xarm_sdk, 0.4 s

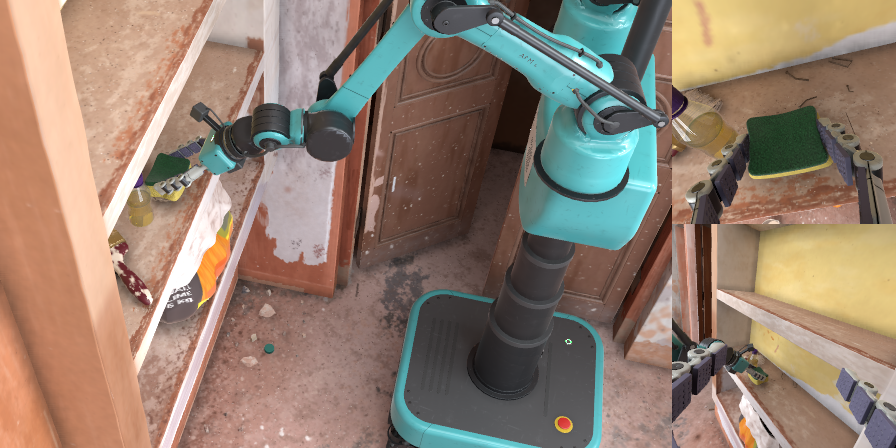R 535 -85 1443, 67 74 -7, 74 -67 -4, 116. L 775 293 1108, 76 0 -65, 0 -100 0, 75. Camera 290 1402 2373, 9 -64 -76, -98 -21 6
right.set_servo_cartesian([534.6, -84.5, 1442.9, -148.3, -85.2, 16.2])
right.set_gripper_position(850)
left.set_servo_cartesian([774.7, 293.4, 1107.8, -180.0, -49.8, 0.0])
left.set_gripper_position(550)

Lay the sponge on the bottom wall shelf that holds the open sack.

right.set_servo_cartesian([534.3, -84.2, 1443.0, -148.1, -85.3, 16.1])
left.set_servo_cartesian([785.5, 294.9, 1088.9, -180.0, -50.0, 0.0])
left.set_gripper_position(542)
